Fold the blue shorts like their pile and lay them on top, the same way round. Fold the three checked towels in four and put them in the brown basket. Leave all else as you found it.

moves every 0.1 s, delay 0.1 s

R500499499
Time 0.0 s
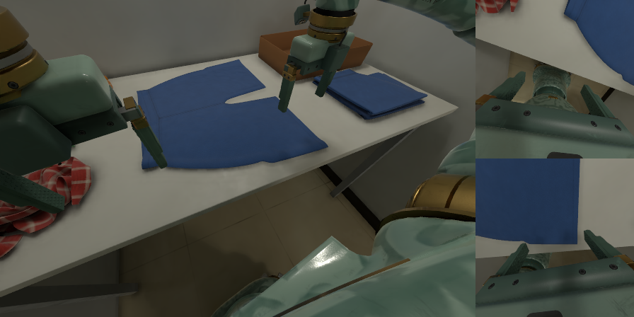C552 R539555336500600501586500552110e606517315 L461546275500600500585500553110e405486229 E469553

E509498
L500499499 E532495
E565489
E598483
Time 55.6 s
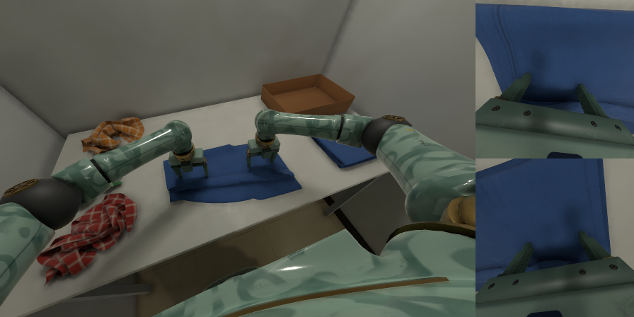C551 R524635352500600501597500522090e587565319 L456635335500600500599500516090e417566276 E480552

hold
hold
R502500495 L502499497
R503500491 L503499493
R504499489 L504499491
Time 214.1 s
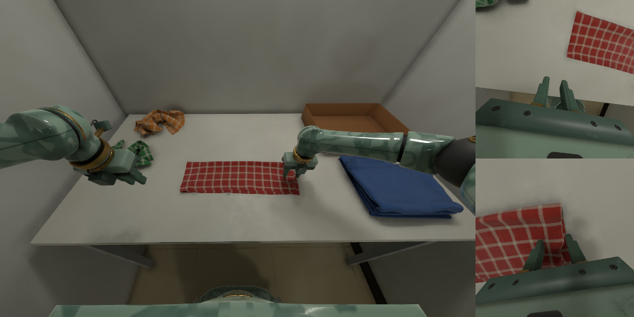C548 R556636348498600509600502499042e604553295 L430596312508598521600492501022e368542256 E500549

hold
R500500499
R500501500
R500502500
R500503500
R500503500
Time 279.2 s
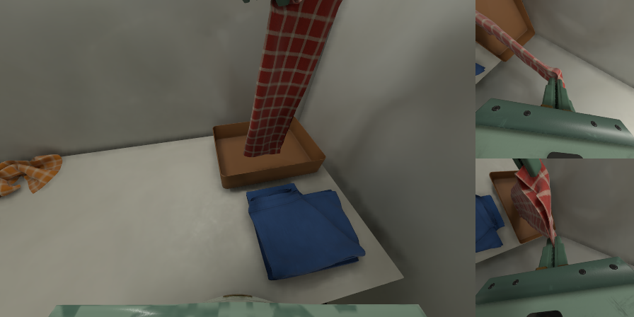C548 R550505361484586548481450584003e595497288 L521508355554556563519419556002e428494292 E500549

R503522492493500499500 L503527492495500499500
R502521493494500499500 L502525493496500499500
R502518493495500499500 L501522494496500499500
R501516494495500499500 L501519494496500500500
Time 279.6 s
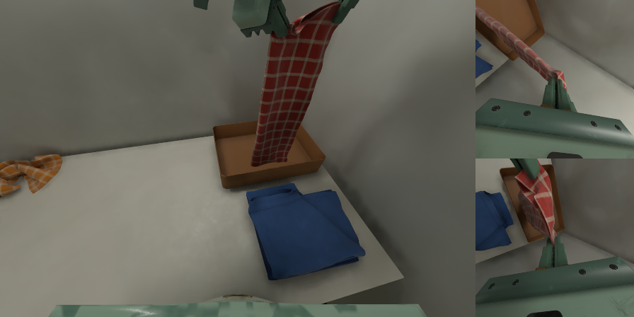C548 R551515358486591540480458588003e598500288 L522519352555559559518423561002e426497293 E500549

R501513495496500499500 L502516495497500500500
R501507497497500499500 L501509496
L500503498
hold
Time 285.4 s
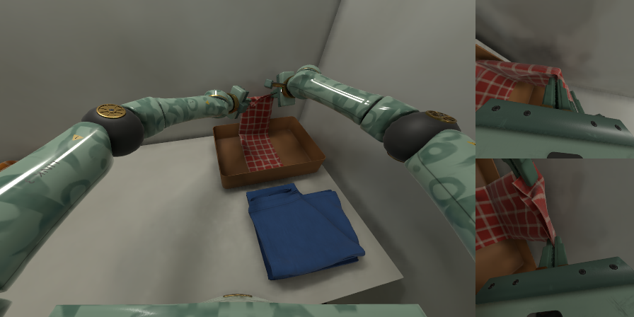C548 R537582414477557579487418556003e582548306 L510587407551537577539410517002e444546306 E500549

hold
hold
hold
hold
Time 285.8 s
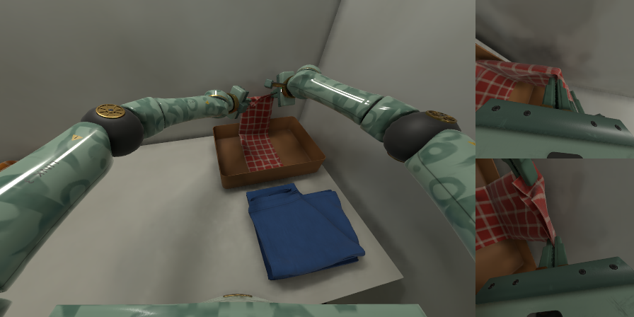C548 R538582414477557579487418556003e582548306 L510587407551537577539410517002e444546306 E500549

R501505494498500500500 L501504494498500500500
R502510489496500499500 L502509489496500500500
R503513486495500499500e510499497 L502512487494500499500
R504514485494500499500 L502513486493500498500e494496501
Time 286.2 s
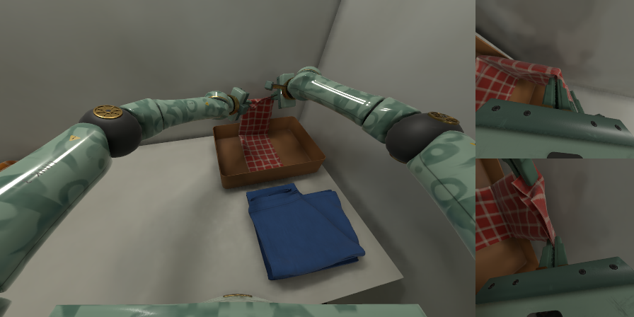C548 R538584412477559577487420558003e584548305 L510589405551540576539410520002e442547306 E500549

R504515483494500498500 L502515484493501499500e494496501
R504517481493500498500 L503516483492501499500
R504519480492500498500 L503518481491500498500
R504520479491500498500 L503519480490500498500
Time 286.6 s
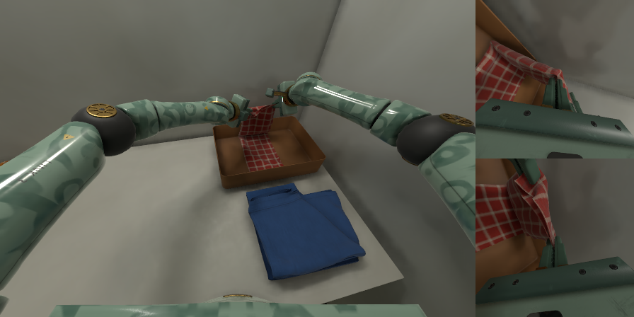C548 R540590405479566572485425565003e588548304 L512596399553546571537412529002e440546306 E500549

R505521478491500498500 L504520479489500498500
R505522476490500498500 L504520478488500498500
R506523475489500498500 L504521477487500498500
R505522476489499498500 L504520477487500498500e499501500
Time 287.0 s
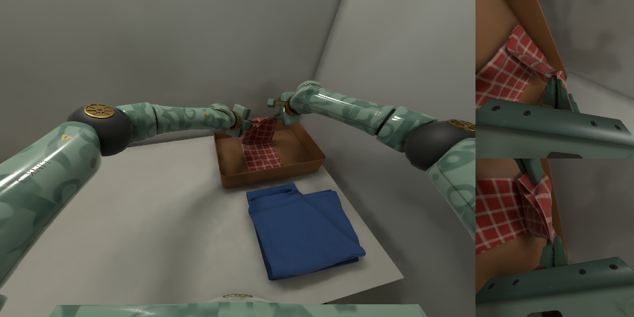C548 R542600396481576562483435574003e592550302 L513604391554555564534416543002e438546306 E500549

R504521477490499498500 L505520478488500498500e498506499
R504520478491500498500 L504519479488501498500e498508499
R504519479491500498500 L504518480490501498500
R505518481491500498500 L503516482491501498500
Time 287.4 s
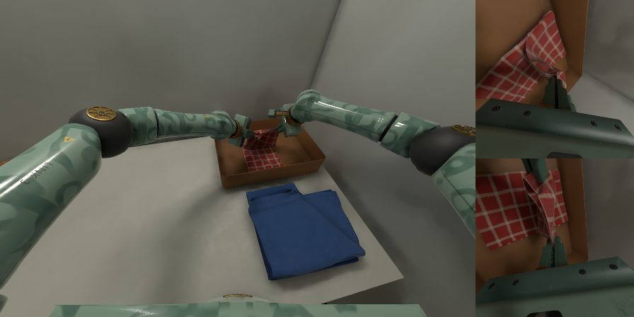C548 R544609386483585551481447583003e595552300 L515613382556564553531424557002e438548306 E500549

R504516483492500498500 L503514485492501499500
R503514484493500498500 L502513487492501499500
R503513485493500499500 L502512487493501499500
R503512487494500499500 L502510488494501499500
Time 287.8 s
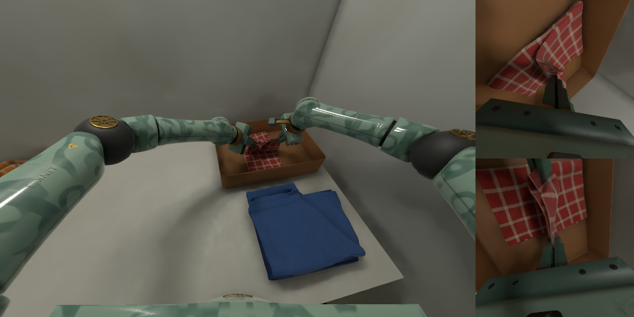C548 R546617379486590540480457588003e596553300 L517620375559568544531431566002e437552305 E500549

R502507492 L502506492496500500500
hold
hold
hold
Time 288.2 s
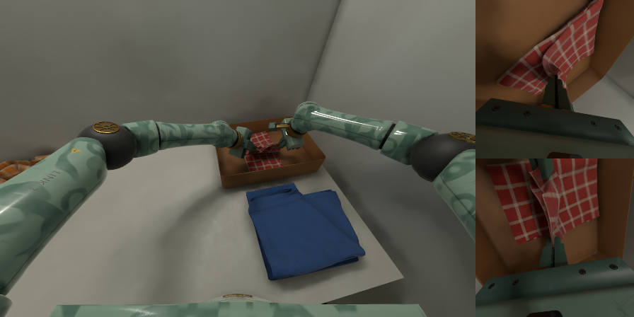C548 R547620376486592536479462590003e596554299 L518623372559570540530435570002e437555305 E500549

hold
R498489502 L498490503501500500500
R497480505501500500500 L497481505502500500500
R496475506502500500500 L496477506503500500500
R496476506503500501500 L497479505503499500500
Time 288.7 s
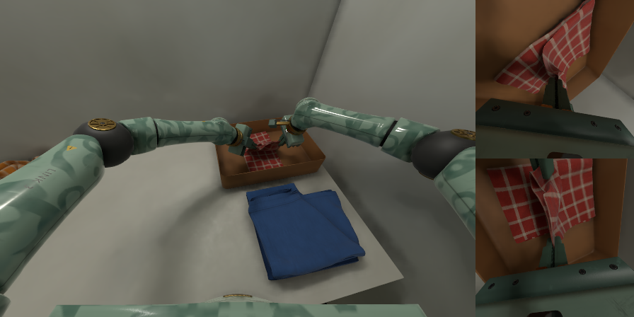C548 R546616377486592536479462590003e596553300 L517619373559570541530434569002e436552305 E500549

R497478505503500501500e502488501 L497480505503499501500
R497479505503500501500 L497480504503499501500
R497480504503500501500 L497482504504500500500
R497482504504500501500 L497483503504500500500
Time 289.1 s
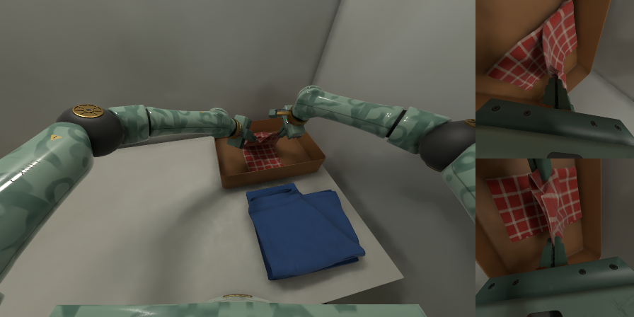C548 R544607379485590540480457588003e596548300 L516610376558568545530431566002e434546306 E500549

R497485503504500501500 L497487503504499501500e501482501
R498488502504500500500 L498490502504499501500e502483501
R499494500502500500500 L499495500
R499501498 L499501497500500500500
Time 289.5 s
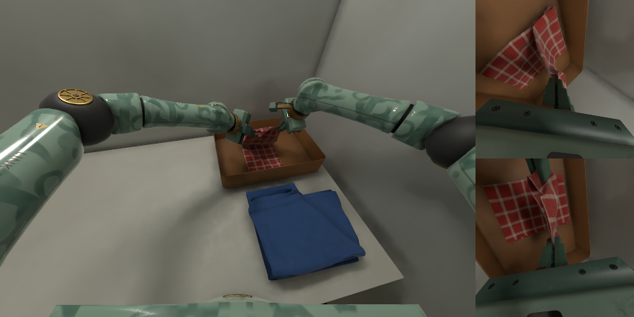C548 R543600381484588545480452586003e597546300 L515604377558565549530427562002e433539306 E500549

R500509495497500500500 L500508495497500499500
R502516491495500499500 L501515492495501499500
R502522488495500499500 L502520490495501499500
R502525487495500499500 L502523489495501499500
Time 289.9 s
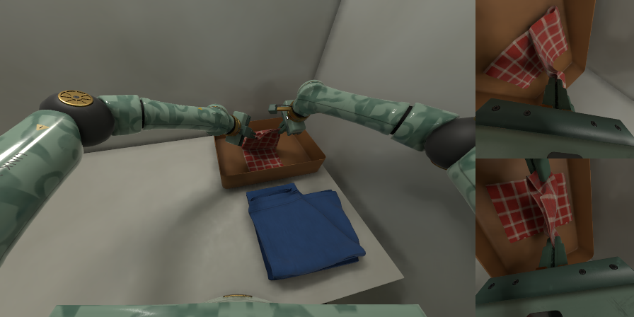C548 R543604379485589542480455587003e597547300 L515608375558567547530429564002e433541306 E500549

R503527486495500499500 L503525488494501499500
R504525487495500499500 L503523488494500499500
R503523487495500499500 L502520489495500500500
R502519489495500499500 L502517490496501500500
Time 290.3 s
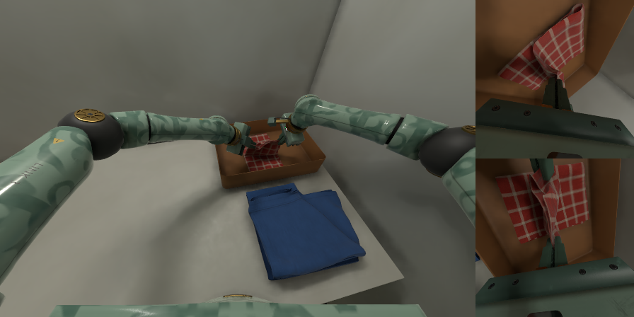C548 R545615373486592536480462590003e598551299 L516618371560569540529434569002e433549306 E500549

R502517489496500499500 L502515491496502500500
R502514490496500499500 L502513492496502500500
R502513490496500499500 L502511492496502499500
R502512491497500499500 L501510492497501499500
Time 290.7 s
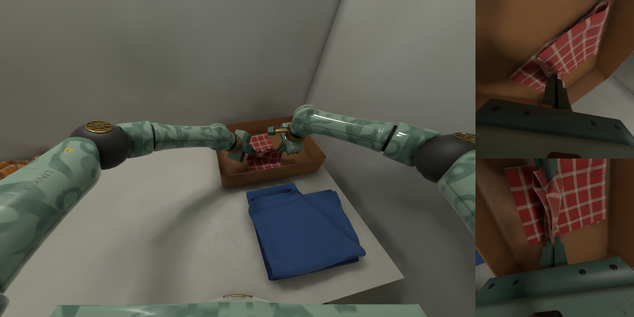C548 R546623369488595530479468592003e597554298 L517625367561571535531438572002e434555305 E500549

R502511491497500499500e500501499 L501510493497501500500
R502510492497500499500 L502509493497501500500
R501506495
L500501498
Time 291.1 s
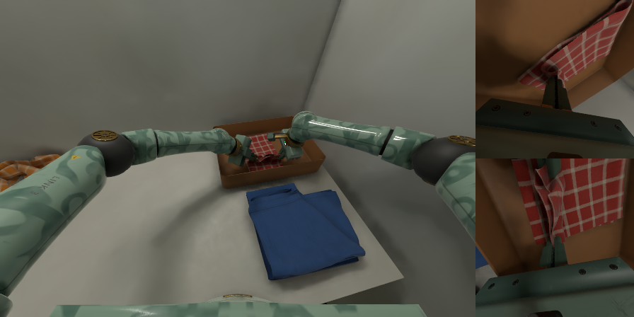C548 R547628366489596526479472594003e597556298 L518630364562572530532442575002e434560304 E500549

hold
hold
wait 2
L500500500
L500500501
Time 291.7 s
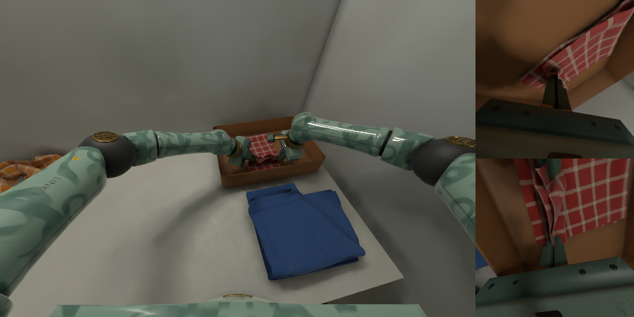C548 R547629365489596525479473594003e597556298 L518630364562572530532442575002e434560304 E500549

hold
hold
L500499499
hold
R500501498498500500500 L500500498499501500500
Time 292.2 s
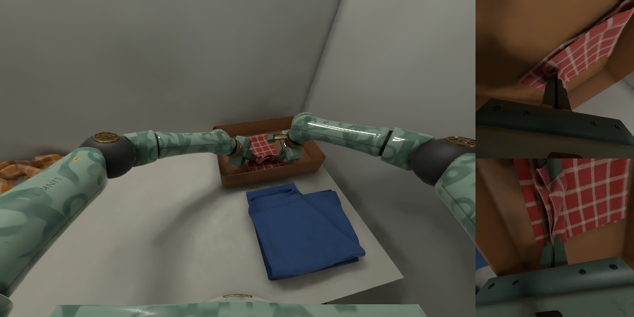C548 R547629365489596525479473594003e597556298 L518630364562572530532442575002e435560304 E500549

R501504495494500499500 L501503495497501500500
R502506494492500498500 L501505493495501499500
R501506493491500498500 L501505492494501499500
R502506492491500498500 L501505492495501499500
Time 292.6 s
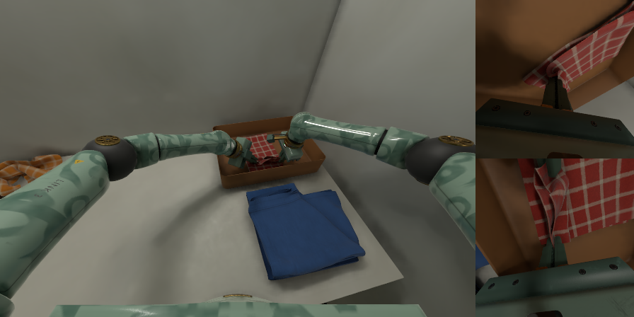C548 R547631364491598517478481596003e595557299 L518632362563573526532445577002e435562303 E500549

R501506492491500498500 L501505492495502499500
R501504494493500498500 L501504494496501499500
R500502497496500499500
hold
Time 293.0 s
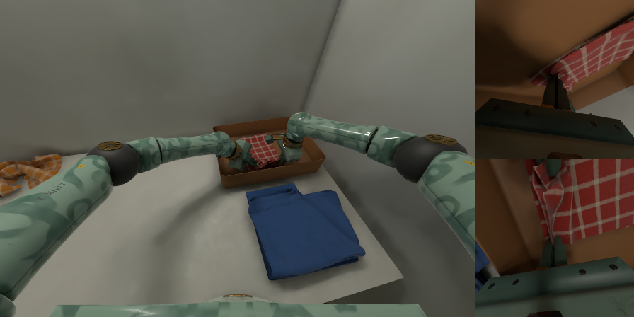C548 R548633361493600506478492597003e591557301 L519634359565574520532450580002e435565302 E500549

L500499499
hold
hold
hold
R501499499500499500515 L500500500500500500516
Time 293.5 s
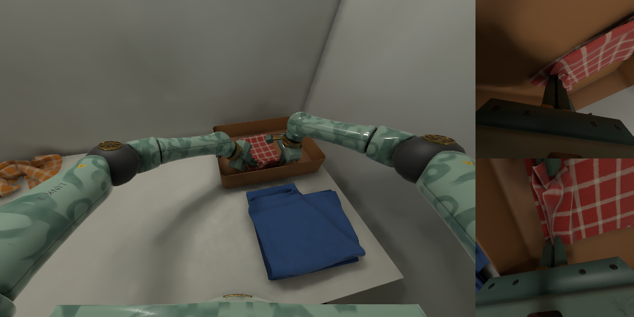C548 R548633361493600506478493597003e590558301 L519634359564574520532450580002e435565302 E500549

hold
R500499500500500500500
hold
hold
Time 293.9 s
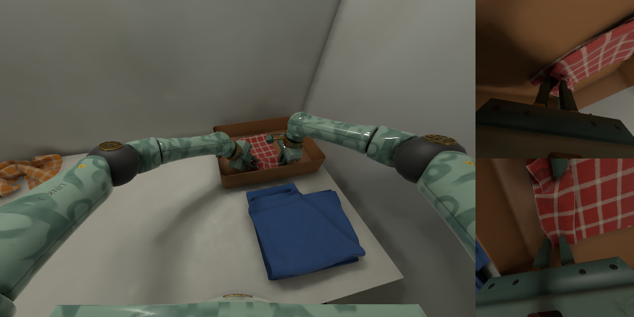C548 R548633361493600506478493597018e591557301 L519634359564574520532450580018e435565302 E500549

hold
R500500499 L500499499
hold
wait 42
R501499496498500500500 L499499497497500501500
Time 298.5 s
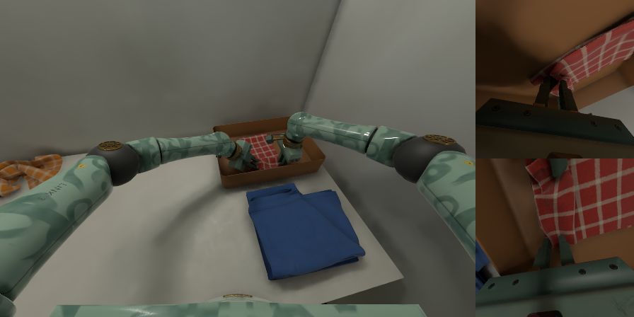C548 R548633361493600506478493597018e591558301 L519634359564574520532450580018e435565302 E500549

R503499489495500499500 L498499491493500503500
R504499486494500498500 L497497488490500504500
R503499487494500498500 L495496489491501504500
R502495492 L493492492494501503500
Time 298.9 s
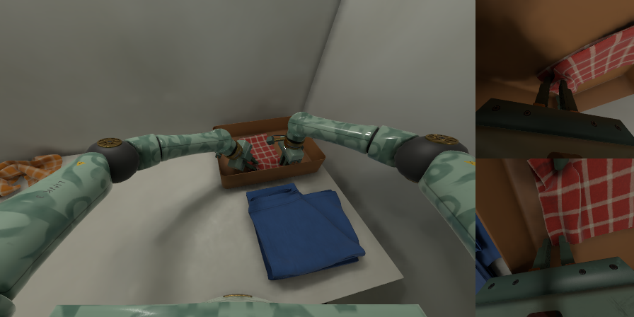C548 R549633357495600499478500597018e591557301 L518633356561578512534460585018e435563303 E500549

R502489497500500500500 L491488495499501503500e491484504
R502482499502500501500 L489482497503502504500e487478505
R502475500503500501500 L488475499504503504500e486475504
R502471500503500501500 L488472500504503504500e487473504
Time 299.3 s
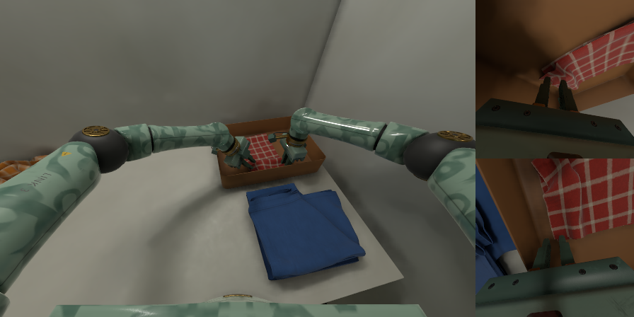C548 R550627356495600499478500598018e594555300 L514627354558581511538462584018e432557304 E500549

R502470501504501501500 L490473500505503505500e490473503
R502472502504503502500 L491474501506503507500
R502472504504504503500 L491473502506504508500
R501473505504505503500e508484497 L491475502506504509500
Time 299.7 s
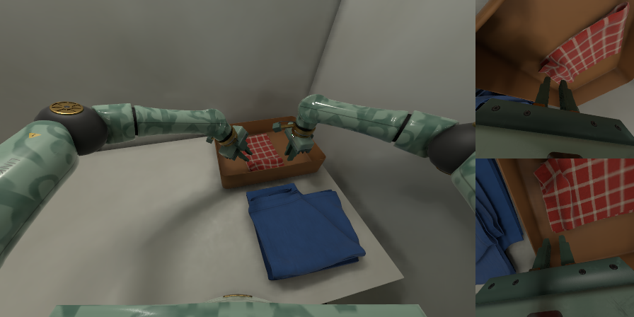C548 R551615357492600505481493598018e599548299 L509615355551585515545459579018e428545305 E500549

R501474506504505502500 L492477503505504508500
R501475507504505502500 L493477503505504508500
R501477508503504502500 L494479503505504508500
R501478508503504502500 L495481503505503507500
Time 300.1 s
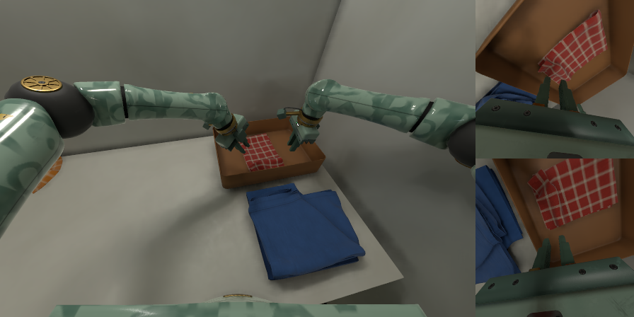C548 R551605359489599512488487598018e602543298 L506606356542589519555459573018e427535306 E500549

R500479508503504502500 L495482504504503506500
R500481507503503502500 L496483503504503505500
R500483507503503502500 L497484503504503505500
R500487505 L498489503503502504500
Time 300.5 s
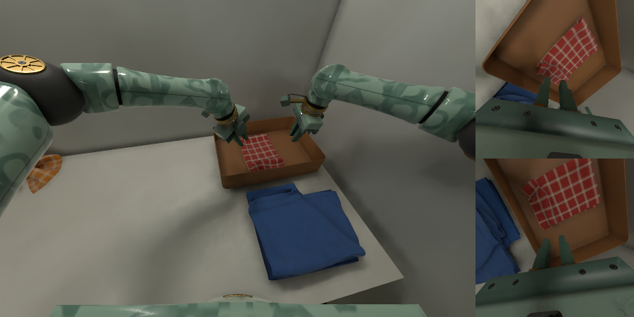C548 R551596363487598517493483598018e603539297 L504598358535591523561460568018e429528305 E500549

R500493502 L500495501
R500498500501500500500
hold
hold
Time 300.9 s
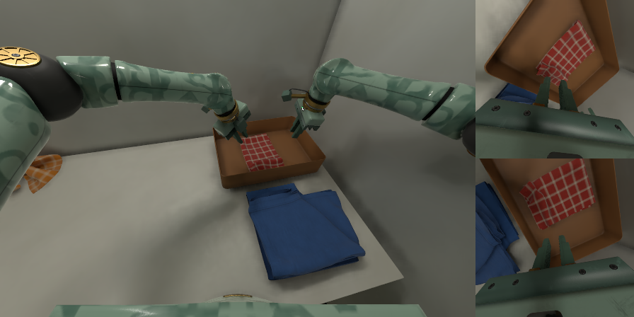C548 R551594364487597518495481598018e603538297 L504596358533591524563460567018e429526305 E500549

hold
R497501501499505500503 L493498498500502502500
R494502502499509501506 L486497496501504503503
R493503503499510501500 L482496495501504503500
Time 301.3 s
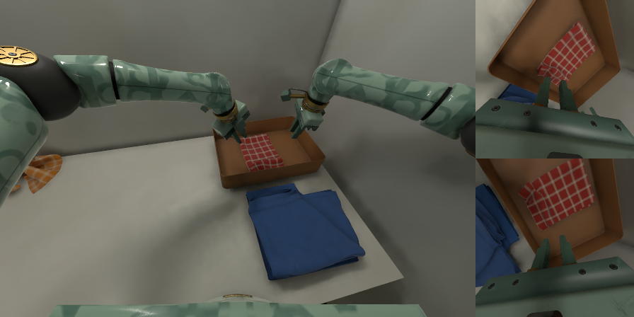C548 R550594364487597518500482598024e603538297 L502596358531592523565461565020e429525305 E500549

R493504503498511501500 L481496494501504503500
R493505503498512501500 L482496494501505503500
R493505503499512502506 L482496495501505504504e489492496
R493506503499511502500 L482496495501505504500
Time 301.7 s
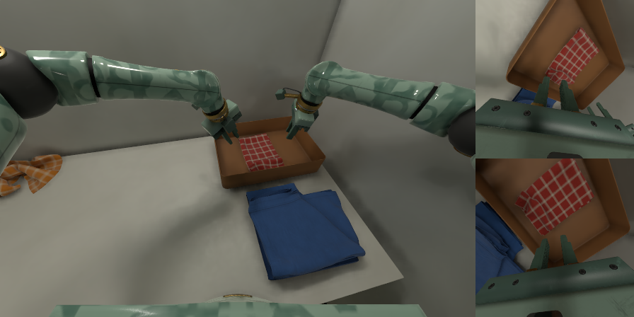C548 R548596366488598518516484597030e599538299 L494594356529593523571463560026e422523303 E500549

R493507503499512501503 L482496494501505504500
R493508503499513501500 L480495494501505504500
R492508503498513501503 L478496494501505504505
R492509503498513502500 L478496493501505504500
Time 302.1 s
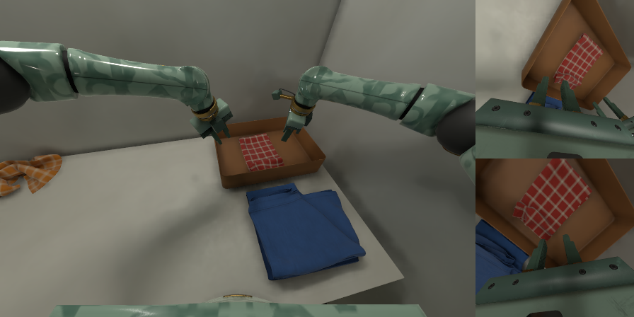C548 R545599367490598518534486593036e596539301 L486592353525594522577466554031e417520301 E500549

R492510504498514502504 L477495493501506504503
R492512504499515501500 L477495493501506504500
R491513504499515501504e487501505 L476495493501506505500
R490514503498515502500 L475495493501506505500
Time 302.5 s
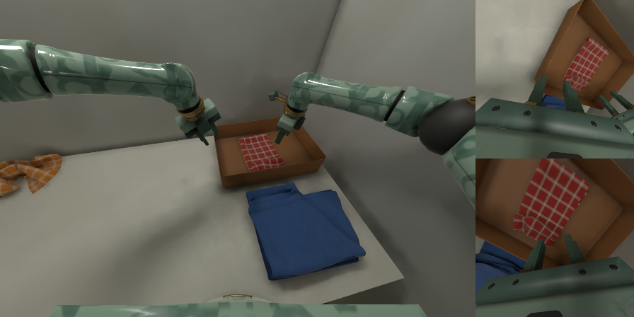C548 R541604369491598518553490584044e591540303 L476591350521595522583470547033e409519297 E500549

R491513504498516502505 L475495493501507505506
R491515504498517502500 L474495492501507505500
R490516504498517502503 L472494492501507505500
R488518504498518502500 L471494492501507506500
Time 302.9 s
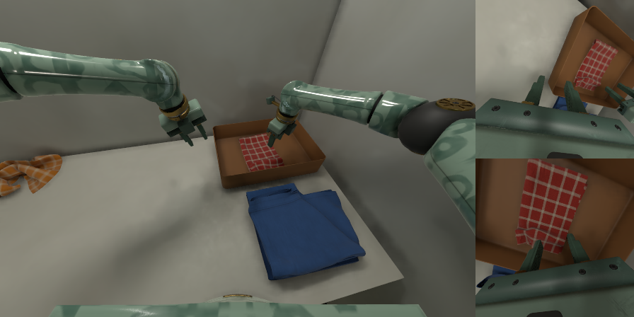C548 R537611371492598516572494569052e585542305 L465589347517596522590476537039e402518293 E500549

R488519504498518501504 L471494492501507506500
R488522505498519501500 L471494492502508506500
R487526505498519501503 L471493492502508506500
R488527505499519501500 L470494491501508506500
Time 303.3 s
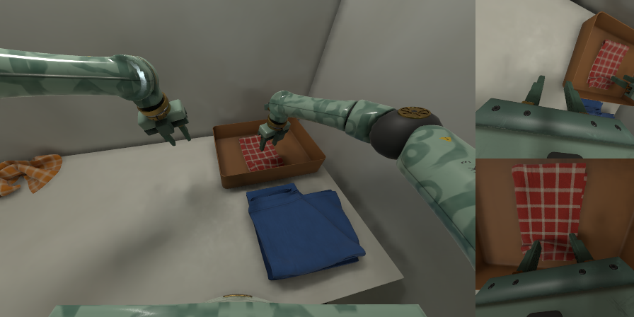C548 R532620373495599514589498546059e575547307 L453586344511597523595483526039e394517287 E500549

R490529504499519501500 L469494491501508506500
R494530500498514500500 L468493491502508506500e482497481
R498527496497509500500 L469493492502507506500
R500517496 L480495494501505504500
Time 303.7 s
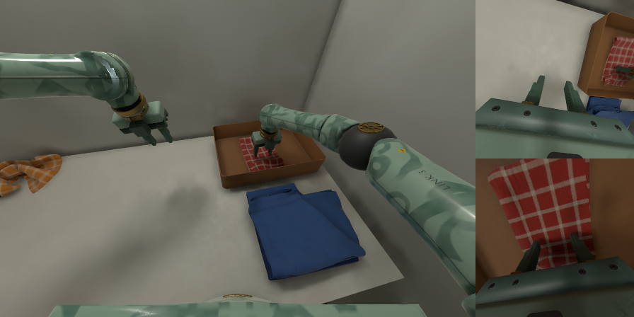C548 R528633374497599512597500524059e564555307 L440584340505597524599491514039e386516279 E500549

hold
R500500500500500500500
hold
hold
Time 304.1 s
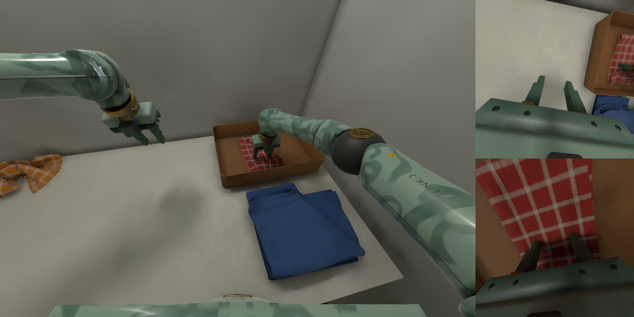C548 R528636374497599511598500522059e561558306 L436583339504597524599493511039e383516276 E500549

R503502488498500499500 L488497497500503502500
R506503476495500499500 L477495494501506504500
R508502465494499499500e533490500 L477494493502506504500
R509502461494499499500e534488499 L482496495501504504500
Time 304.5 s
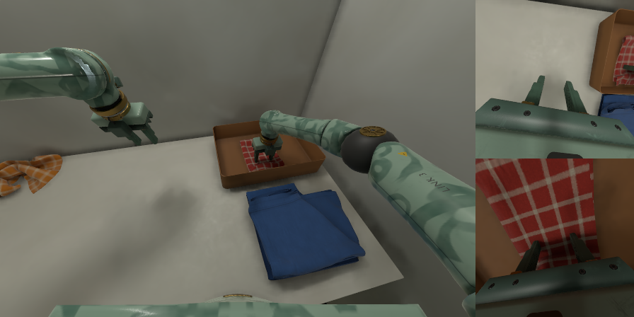C548 R530636368499600507598500522059e566557307 L430582337502597525600497506039e380517273 E500549

R509501465494500499500 L488497497501503503500
R507497473495500499500 L493498498500502502500
R505484483497500500500
R504471492499500500497
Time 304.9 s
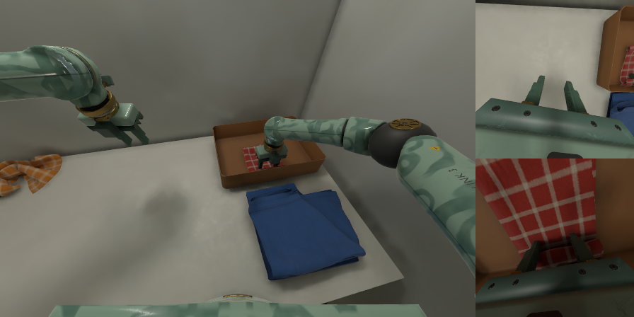C548 R533635355500600501597500522059e577552306 L425581336499597526600500502039e377518269 E500549

R503467498502499501500 L500499500
R502469501504498501497
R502471502504499501500
R502471503504499501497
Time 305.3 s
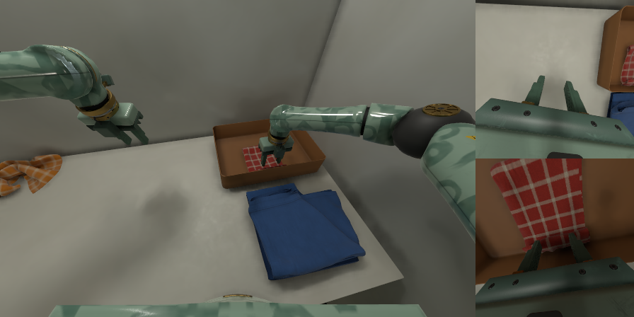C548 R534622354499600505597500524054e584545305 L425581336499597525600500502039e377518269 E500549

R502473502505498501500
R502475503505498500497
R502476503504498500500e506482497
R502476503504499501500e508484496
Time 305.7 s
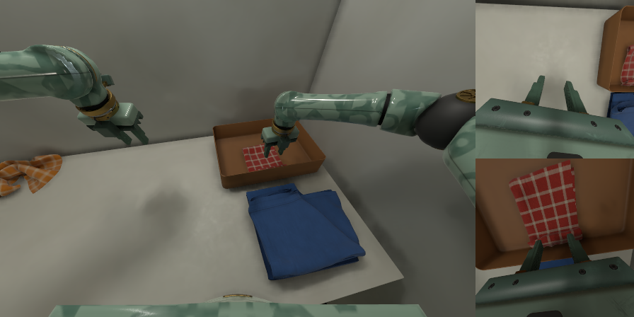C548 R534610355498599512597499526048e589538304 L425581336499597525600500502039e377518269 E500549

R502477503504499501500
R502478504504499501496
R502479504504499501500
R502479505504499500500
